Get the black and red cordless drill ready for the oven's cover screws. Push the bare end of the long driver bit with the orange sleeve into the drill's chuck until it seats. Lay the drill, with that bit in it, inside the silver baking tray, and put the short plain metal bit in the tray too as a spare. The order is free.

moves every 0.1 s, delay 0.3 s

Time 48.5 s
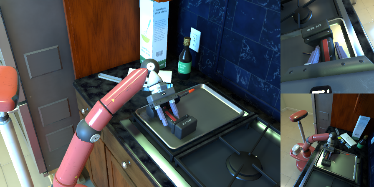C536 R526691470537571440414502448049e443699469

hold
R499497500
hold
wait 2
R499500499501500500510
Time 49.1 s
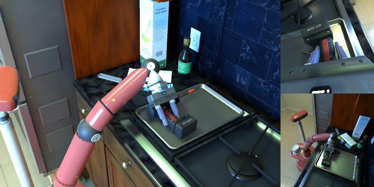C536 R526690471537571440414501448049e443699469

R499501498500500500507
R500505499500500501516
R500505500500500501500
hold
R499500499
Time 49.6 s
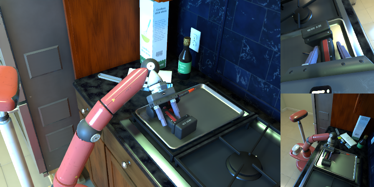C536 R526690470537571440414501448055e443699469

hold
R498495500500500499500
R495488503500500497500
R492483504501500495500
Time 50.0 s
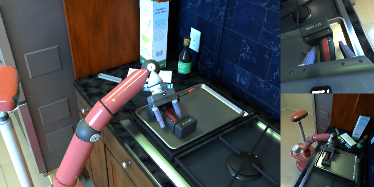C536 R526692471536571440414500448074e443699468

R490480503501500493508
R487476502501500491500
R484471503502500489504
R479467501502500489500
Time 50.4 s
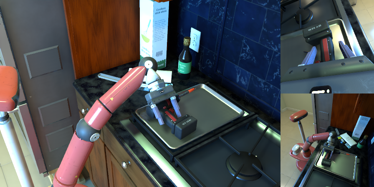C536 R524688472539570440414504448074e442699470

R475467499501500491500
R472469497501500495500
R471474496
R475482495
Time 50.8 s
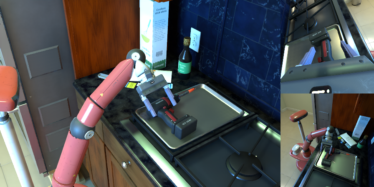C536 R517676473549564441416518449085e436696470

R480490495
R488496496
R495498498
hold
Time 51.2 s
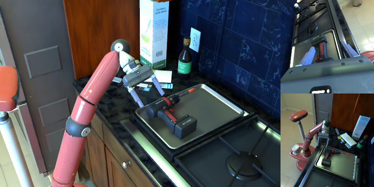C536 R505664472553562442417522449085e432695472

hold
hold
hold
R500500498
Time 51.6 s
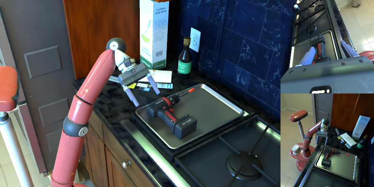C536 R502663472552562442417522449085e430695471

hold
hold
hold
hold
hold
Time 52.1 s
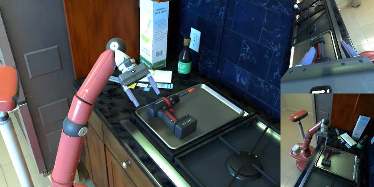C536 R502663472552562442417522449085e430694471

hold
hold
hold
hold
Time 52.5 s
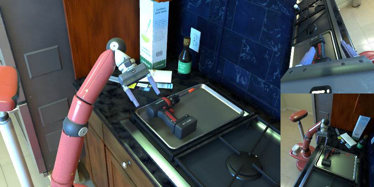C536 R502663472552562442417522449085e430694471

hold
hold
hold
hold
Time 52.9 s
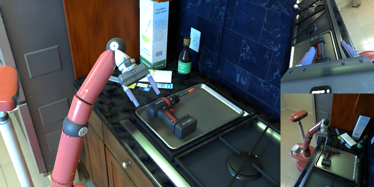C536 R502663472552562442417522449085e430694471

done
